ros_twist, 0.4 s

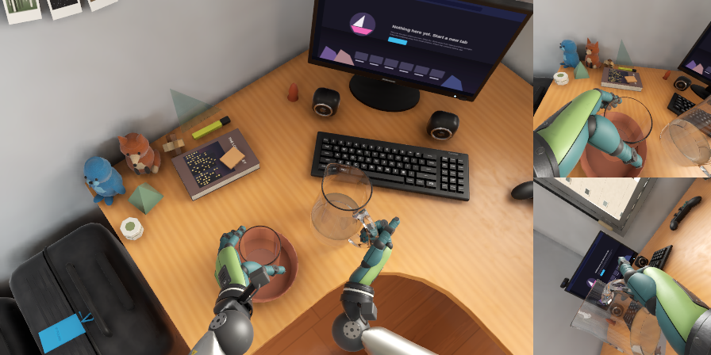R 477 11 150, 97 21 15, 21 -98 -2, 0, tips 60 98 79, 22 52 77, 5 50 74, -12 49 75, -30 55 82. L 451 219 122, 39 -63 -67, -82 -57 5, 96, tips 15 13 123, 21 -106 124, 4 -106 126, -13 -107 122, -29 -105 102. Camera 177 246 981, 45 -7 -89, -17 -99 -1

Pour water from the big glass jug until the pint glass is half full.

right_twist: {linear: {x: 0.000, y: 0.000, z: 0.000}, angular: {x: 0.00, y: 0.00, z: 0.00}}
right_gripper: {position: 0.000}
right_thumb: {thumb_x: -0.007, thumb_y: 0.003, thumb_z: 0.000}
right_index: {index_x: 0.000, index_y: -0.002, index_z: -0.007}
right_middle: {middle_x: 0.000, middle_y: 0.000, middle_z: -0.008}
right_ring: {ring_x: -0.001, ring_y: -0.004, ring_z: -0.007}
right_little: {little_x: 0.003, little_y: -0.003, little_z: -0.004}
left_twist: {linear: {x: -0.038, y: 0.060, z: 0.062}, angular: {x: 0.00, y: 0.00, z: 0.00}}
left_gripper: {position: 0.096}
left_thumb: {thumb_x: 0.000, thumb_y: 0.000, thumb_z: 0.000}
left_index: {index_x: 0.000, index_y: 0.000, index_z: 0.000}
left_middle: {middle_x: 0.000, middle_y: 0.000, middle_z: 0.000}
left_ring: {ring_x: 0.000, ring_y: 0.000, ring_z: 0.000}
left_little: {little_x: 0.000, little_y: 0.000, little_z: 0.000}
